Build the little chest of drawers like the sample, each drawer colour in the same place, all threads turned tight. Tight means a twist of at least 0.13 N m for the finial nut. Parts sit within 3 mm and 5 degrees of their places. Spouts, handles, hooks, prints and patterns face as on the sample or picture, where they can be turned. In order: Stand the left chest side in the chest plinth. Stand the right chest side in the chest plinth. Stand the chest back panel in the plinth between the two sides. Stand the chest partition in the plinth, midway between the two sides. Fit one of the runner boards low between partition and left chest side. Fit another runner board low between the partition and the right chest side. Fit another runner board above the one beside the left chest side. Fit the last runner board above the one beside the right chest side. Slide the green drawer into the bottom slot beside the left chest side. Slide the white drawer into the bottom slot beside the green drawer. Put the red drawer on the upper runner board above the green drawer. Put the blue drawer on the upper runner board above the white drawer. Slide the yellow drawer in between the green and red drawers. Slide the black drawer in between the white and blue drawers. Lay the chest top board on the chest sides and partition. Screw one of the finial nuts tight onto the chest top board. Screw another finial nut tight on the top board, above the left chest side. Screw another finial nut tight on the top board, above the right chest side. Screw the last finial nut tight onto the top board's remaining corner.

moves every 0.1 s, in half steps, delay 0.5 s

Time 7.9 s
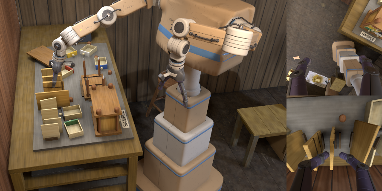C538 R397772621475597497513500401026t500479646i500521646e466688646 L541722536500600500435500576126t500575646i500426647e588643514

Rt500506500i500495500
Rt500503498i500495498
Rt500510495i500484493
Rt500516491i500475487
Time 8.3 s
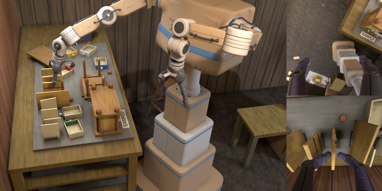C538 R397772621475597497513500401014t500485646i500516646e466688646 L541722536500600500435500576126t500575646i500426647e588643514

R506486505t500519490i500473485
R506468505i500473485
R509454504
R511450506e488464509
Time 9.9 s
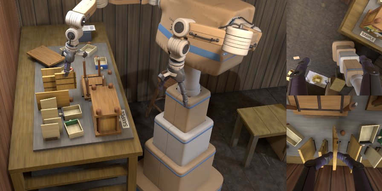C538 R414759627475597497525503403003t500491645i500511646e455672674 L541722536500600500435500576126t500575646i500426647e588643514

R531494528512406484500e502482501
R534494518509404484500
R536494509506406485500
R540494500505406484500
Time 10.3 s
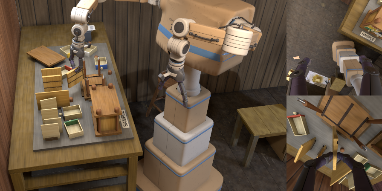C538 R424759637485599499576511436003t500491645i500511646e455668683 L541722536500600500435500576126t500575646i500426647e588643514

R542494491500404483500
R542494484499406482500
R541494475496408482500
R540496472493408482500
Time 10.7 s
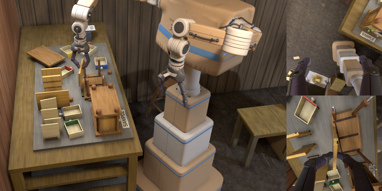C538 R431759643497600501600503502003t500491645i500511646e455664685 L541722536500600500435500576126t500575646i500426647e588644514

R540498472491410481500
R537500473487410481500e502508460
R532506474487418481500e501514461
R523514479489434484500
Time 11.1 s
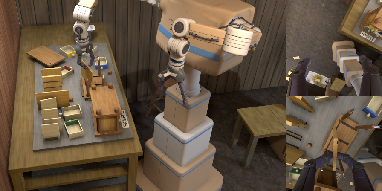C538 R439758641508600504575492566003t500491645i500511646e455662681 L541722536500600500435500576126t500575646i500426647e588644514

R512522484490456490500
R509528484494478495500e502530474
R508528486498492499500e505534474
R506514492
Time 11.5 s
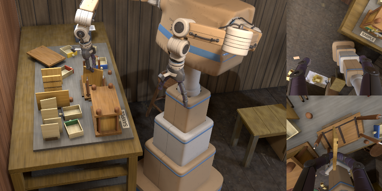C538 R447758635519598506515491598003t500491645i500511646e456662674 L541722536500600500435500576126t500575646i500426647e588644514

R503502500
hold
hold
hold
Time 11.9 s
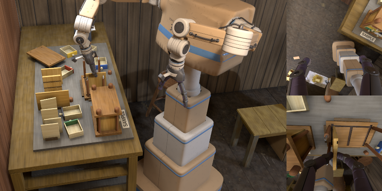C538 R450763631525597507479498598003t500491645i500511646e456666667 L541722536500600500435500576126t500575646i500426647e588643514

R503496500
R504494501
hold
R504494501
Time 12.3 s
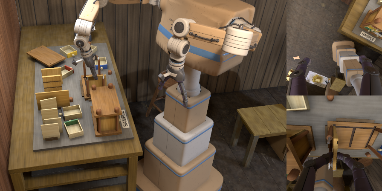C538 R451766630525597508478498597003t500491645i500511646e456668666 L541722536500600500435500576126t500575646i500426647e588644514

hold
hold
hold
R503500500503502500500
R501504498503504500500
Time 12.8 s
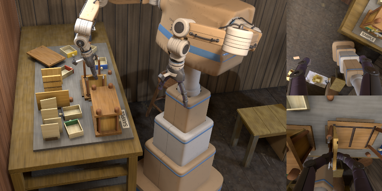C538 R451766630524597508478498598003t500491645i500511646e456668666 L541722536500600500435500576126t500575646i500426647e588644514

R503508500
R504508501
R504506501
R503504502502500501500
R503502502
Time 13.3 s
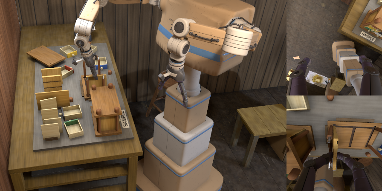C538 R451766630525597508479497598003t500491645i500511646e457668665 L541722536500600500435500576126t500575646i500426647e588644514

R503500500500500500500
hold
R503498502
hold
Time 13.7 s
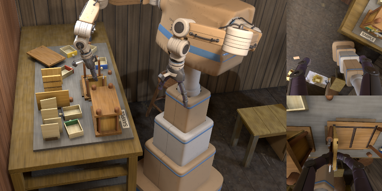C538 R451768629525596508480497598003t500491645i500511646e457670664 L541722536500600500435500576126t500575646i500426647e588644514

hold
R500494503
R499488504
R499486504500502500500
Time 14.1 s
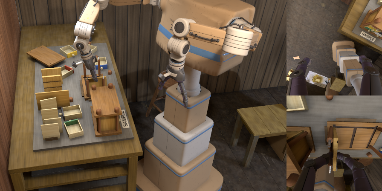C538 R451768629525596509480496598003t500491645i500511646e457670663 L541722536500600500435500576126t500575646i500426647e588644514

R501488506
R504490505
R503494502
hold
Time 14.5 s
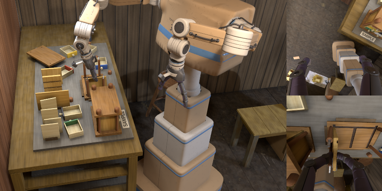C538 R451768629525596509480496598003t500491645i500511646e457670663 L541722536500600500435500576126t500575646i500426647e588644514

hold
R505490504500498500500
R504482505502498501500
R504484505502498501500
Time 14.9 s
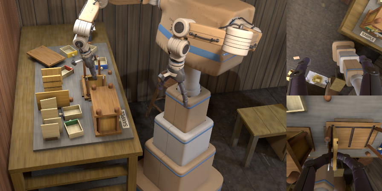C538 R450766630525596509481496598003t500491645i500511646e457669665 L541722536500600500435500576126t500575646i500426647e588644514

R503492502
hold
hold
R501492506500498500500
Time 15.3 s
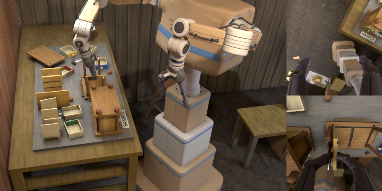C538 R450766630525596509480496598003t500491645i500511646e457669665 L541722536500600500435500576126t500575646i500426647e588644514

R498488509
R500488507500498500500
hold
R503496500
